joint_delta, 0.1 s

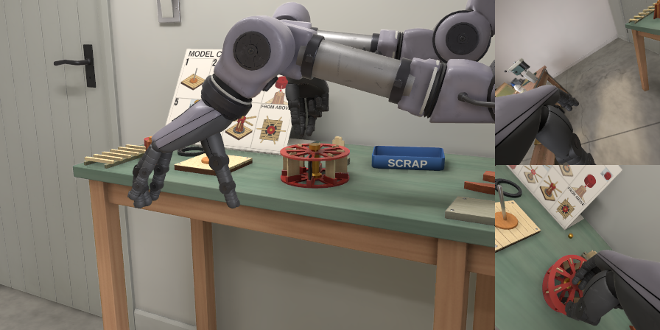R joints 31 -7 66 -28 -104 94, 539 -276 938, -6 25 -97, -13 -96 -24, 31, tips 15 24 124, 23 71 125, 5 69 125, -11 40 66, -27 38 60. L joints 19 -5 87 -5 -68 0, 589 235 947, 0 0 -100, -100 0 0, 96, tips 15 12 123, 26 -105 124, 5 -106 125, -16 -106 122, -40 -102 103. Torso joints 741. Base. Camera 297 950 1190, 27 -93 -25, -96 -28 -3

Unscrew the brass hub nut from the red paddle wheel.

R515502450467465644499t499499500i500500500m500500500r500501500l500500499 Lt500500500
